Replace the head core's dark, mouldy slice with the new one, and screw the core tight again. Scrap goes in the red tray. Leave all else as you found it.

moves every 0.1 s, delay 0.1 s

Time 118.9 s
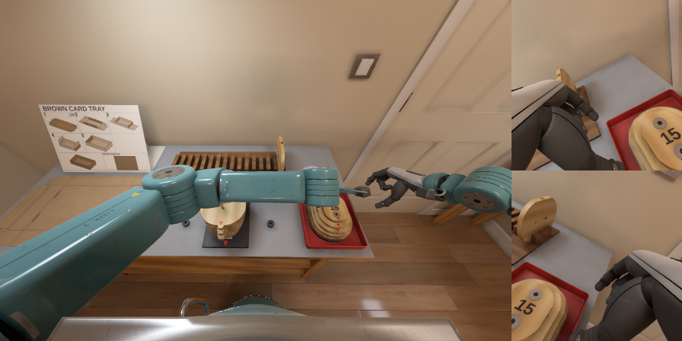C549 R588610320469595504506498600044t515506625i515587625m507544574e631539232 L542610320528596502506500400043t516493625i515413626m506457574e457569293 E500549

Rt500493501i503509501m498505523
Rt500486500i506515500m498528544
Rt500485498i504513499m501554543
Rt500489498i503507499m504551526
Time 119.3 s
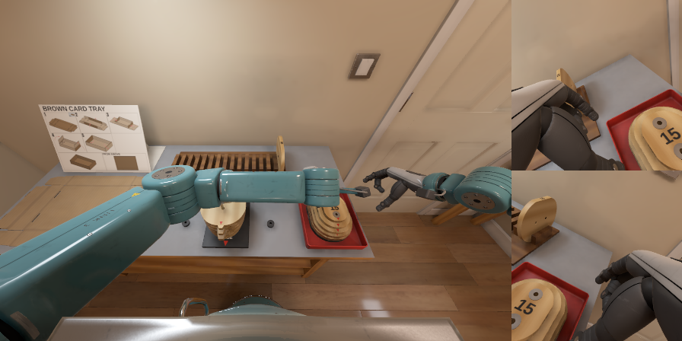C549 R588610320469595504506498600078t515493625i521602625m506569619e631539232 L542610320528596502506500400043t516493625i515413626m506457574e457569293 E500549

Ri503503499m501533506
Rm500516500
hold
Ri501503499
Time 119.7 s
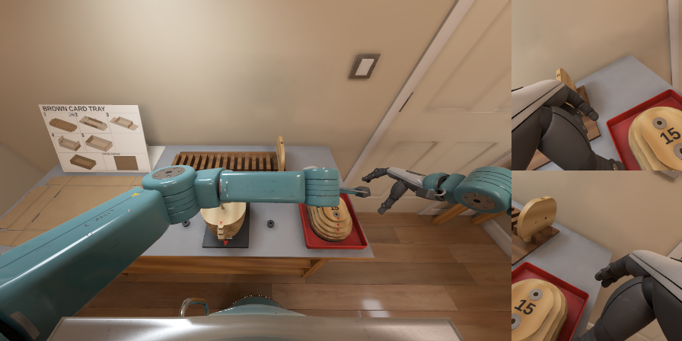C549 R588610320469595504506498600096t515488623i523603625m507605626e631539232 L542610320528596502506500400043t516493625i515413626m506457574e457569293 E500549

R498499501500501500500t500509501i501497500m500494500 L497496500500501500500
R491498506500505501500t500515502i500491501m500489500 L490488500500503501500e488489508
R484496511501510502500t500516501i500490500m500489500 L481479500501506501500e479479514
R478494515502514502500t500513500m500488500 L474471500501508502500e471477515
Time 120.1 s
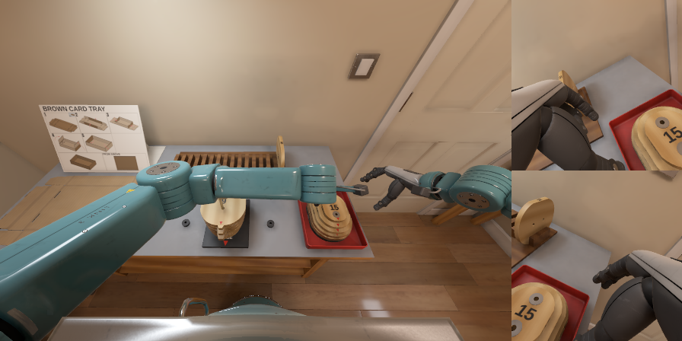C549 R585609322468595506513498599078t515501625i523593628m506596625e631545233 L538605320527596502502501400043t516493625i515413626m506457574e452565296 E500549

R475493517503517502500t500511500i500498498m500488500 L469466499501509502500e466479513
R471492520503520503500t500512500i500495499m500488500 L465461498501511503500
R468492522503522503500t500505500i500490500m500488500 L461458498501512503500
R467491523504522503500t500503500i500490500m500495500 L457460498501513504500
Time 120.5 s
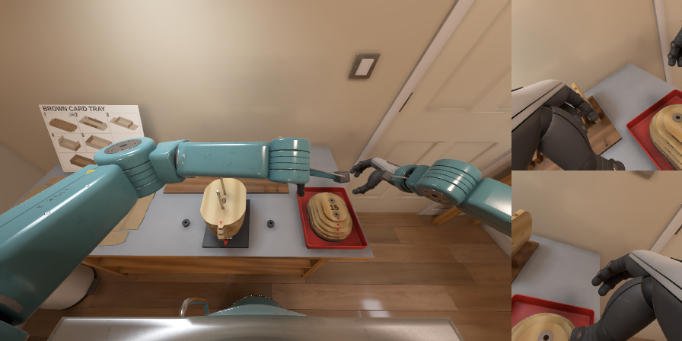C549 R573606331468593519540495591054t515514625i523586626m506581626e624566241 L523589319524597500486503401043t516493625i515413626m506457574e436556301 E500549

R466491523504522503500t500502500i500489500m500495500e462547540 L453465498501515504500
R466492522503522503500t500503500i500496500e457539543 L449471498501516504500
R466493522503522503500t500503500i500496500e451532544 L446479498501517504500e442492487
R466495522503523503500t500505499i500497499m500496499e447526541 L443487498502518504500
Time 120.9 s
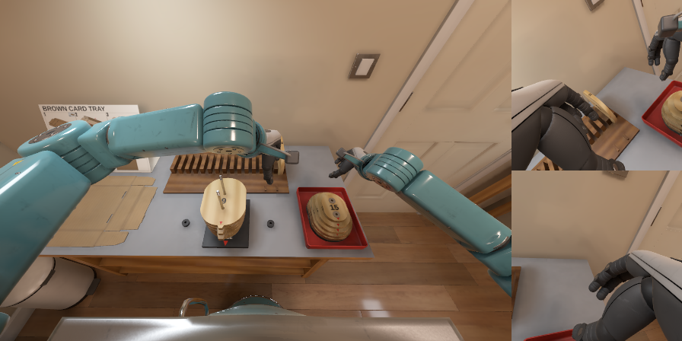C549 R561602340471590532564494576046t515516625i523578626m506576626e612580254 L505578318519598498467504406043t516493625i515413626m506457574e419550300 E500549

R465497523503523503500t500500499i500498500m500500499e445519539 L442494497502518505500
R465499523503522503500t499500500m500501500 L441499497502518505500
R465500522503522503500t500499500 L442501497501518505500
R465502522503522503500 L442501497501518504500
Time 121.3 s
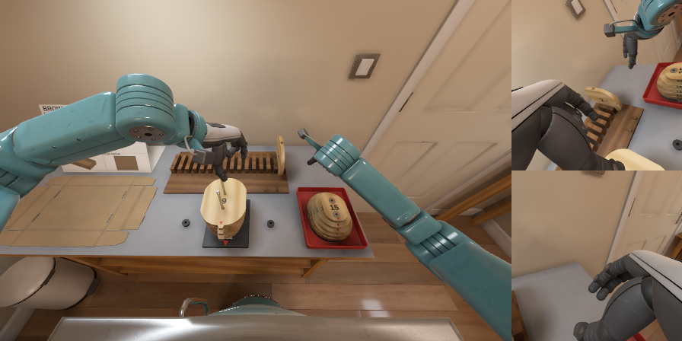C549 R545601351481587545588495547043t515518624i523576626m506576625e583590274 L477576317511599497441504420043t516493625i515413626m506457574e388548285 E500549

R466503523503522503500 L442501497502518504500
R467505522503521502500 L442501497502518505500
R469505521503519502500 L446501498502517505500
R472505518503517502500 L453501498502515504500
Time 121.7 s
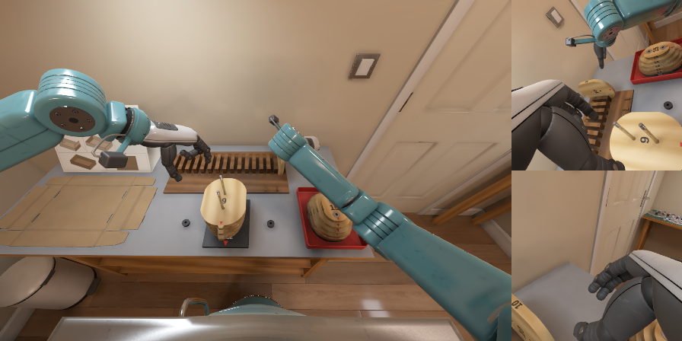C549 R533603360492585552598497521043t515518624i523576626m506576625e565589282 L456576316505600498424503435043t516493625i515413626m506457574e374547271 E500549

R477505515503515502500e463483512 L461501498501513503500
R482504512502511502500e474482512 L469500498501511503500
R488503508501508502500e484485509 L478500499501507502500
R494502504 L489500500500503501500
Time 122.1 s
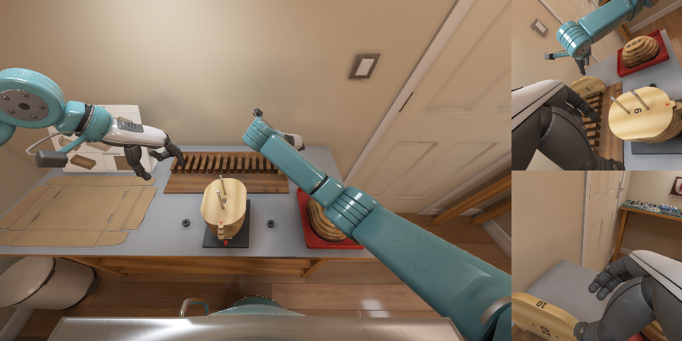C549 R523604367500583556600500500043t515518624i523576626m506576625e546580288 L439576316501600500413501450043t516493625i515413626m506457574e367544257 E500549

R499500501
hold
L501501500
hold
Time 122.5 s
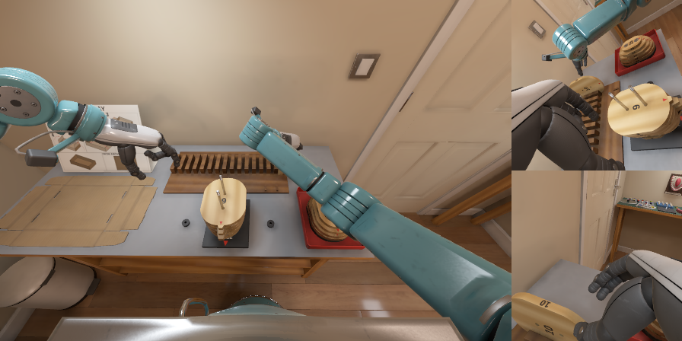C549 R523604367501583556600500499043t515518624i523576626m506576625e546579289 L438576316500600500413500451043t516493625i515413626m506457574e366544257 E500549

hold
hold
L500501500
hold
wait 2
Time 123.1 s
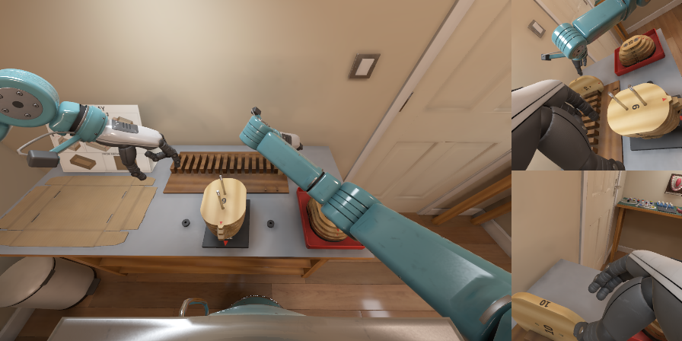C549 R523604367500583556600500499043t515518624i523576626m506576625e546579289 L438576316500600500413500451043t516493625i515413626m506457574e366544257 E500549

R501507505t500504501i500495500m500495500e501497502
R502515509i500494500e502494504
R502520512t500504500m500495500e500492504
R502521514t500505499i500497499e497492504
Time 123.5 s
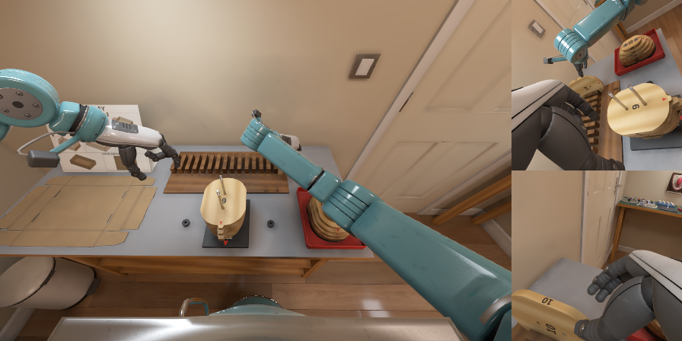C549 R524608369501583556600500499035t515521625i523571626m506571625e546578290 L438576316500600500413500451043t516493625i515413626m506457574e366544257 E500549

R501520513t501511498i500494499m500495499e495491504
R501518512t500501500i501500500m500499500e494490504
R500514510i500502500m500501500e493491503
R500511508e493492501
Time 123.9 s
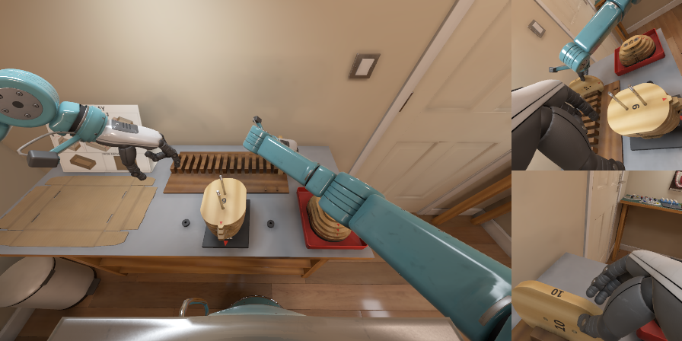C549 R524617375501583556600500499028t516526624i524569625m506569625e543573292 L438576316500600500413500451043t516493625i515413626m506457574e366544257 E500549

hold
Rt500499500
R500500500
hold
hold
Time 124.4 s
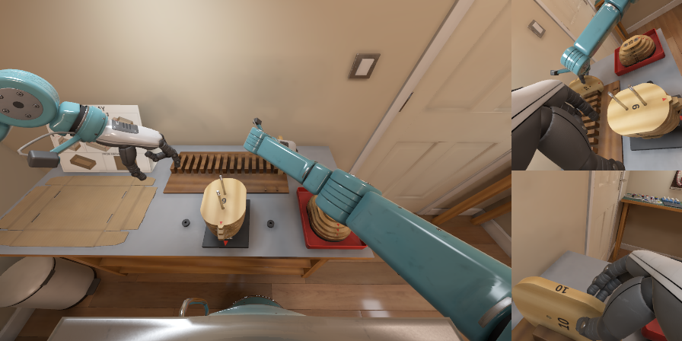C549 R524619376500583556600500499031t515524624i523570625m506570625e541572292 L438577316500600500413500451043t516493625i515413626m506457574e366544257 E500549

Rt500502500i500498500m500497500
Rt500504500i500496500m500495500
Rt500504500
Rt500504500i500496500m500495500
Rt500504500i500496500m500495500
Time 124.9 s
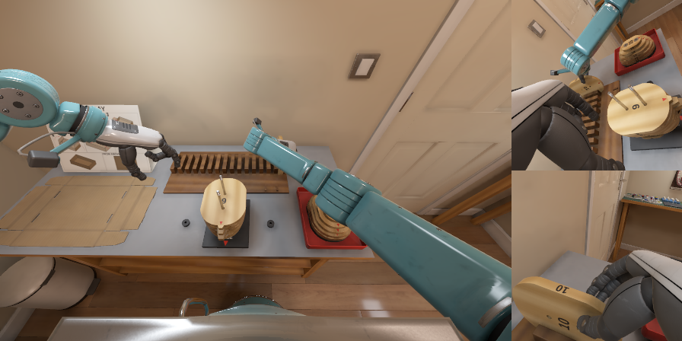C549 R524619376500583556600500499023t515528624i523566625m506565625e541572292 L438577316500600500413500451043t516493625i515413626m506457574e366544257 E500549

Ri500496500m500495500
Rt500503500i500496500m500495500
Rt500503500i500496500m500495500
Rt500504500i500496500m500495500
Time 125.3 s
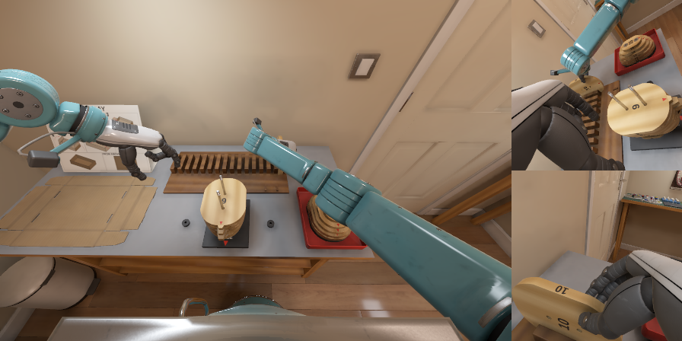C549 R524619376500583556600500499014t516531624i523561625m506559625e542572292 L438577316500600500413500451043t516493625i515413626m506457574e366544257 E500549

Rt500499500i500496500m500500499
Ri500496500m500501499
Rt500502499i500501500m500498499
Rt500511498i500498499m500494499
